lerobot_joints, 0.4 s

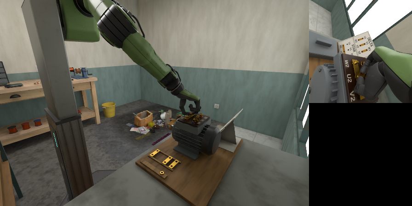R joints -37 58 96 -44 76, 298 -550 190, -6 -21 -98, 81 -59 8, 2, tips 18 35 105, 18 58 107, 7 44 71, -10 40 62. Torso joints 944. Base. Camera -271 -861 469, 68 66 -32, 70 -72 -1
{"j1.pos": -36.8, "j2.pos": 58.3, "j3.pos": 96.0, "j4.pos": -43.8, "j5.pos": 75.6, "grip.pos": 2, "thumb_x.pos": 17.6, "thumb_y.pos": 34.5, "thumb_z.pos": 105.2, "index_x.pos": 18.3, "index_y.pos": 58.4, "index_z.pos": 107.4, "middle_x.pos": 6.7, "middle_y.pos": 43.7, "middle_z.pos": 70.6, "ring_x.pos": -9.8, "ring_y.pos": 40.5, "ring_z.pos": 62.3, "t1.pos": 943.5, "forward.pos": 0.0, "left.pos": 0.0, "turn_left.pos": 0.0}

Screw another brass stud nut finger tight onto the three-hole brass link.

{"j1.pos": -32.7, "j2.pos": 54.5, "j3.pos": 97.0, "j4.pos": -54.9, "j5.pos": 86.6, "grip.pos": 0, "thumb_x.pos": 17.5, "thumb_y.pos": 37.2, "thumb_z.pos": 103.6, "index_x.pos": 19.4, "index_y.pos": 53.4, "index_z.pos": 105.5, "middle_x.pos": 6.7, "middle_y.pos": 43.8, "middle_z.pos": 65.4, "ring_x.pos": -9.8, "ring_y.pos": 41.5, "ring_z.pos": 57.2, "t1.pos": 943.5, "forward.pos": -0.1, "left.pos": 0.0, "turn_left.pos": 0.0}
